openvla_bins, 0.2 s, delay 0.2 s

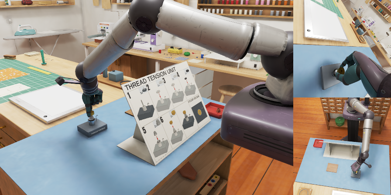R -239 60 1023, 0 93 37, -12 -37 92, 10, tips 20 27 124, 16 61 125, 6 44 63, -10 42 56, -22 42 51. Base. Camera 546, -1 -92 -39

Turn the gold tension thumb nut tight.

128 128 128 127 151 138 0 131 116 132 126 139 132 128 128 128 128 127 128 128 128 128 128 128 128
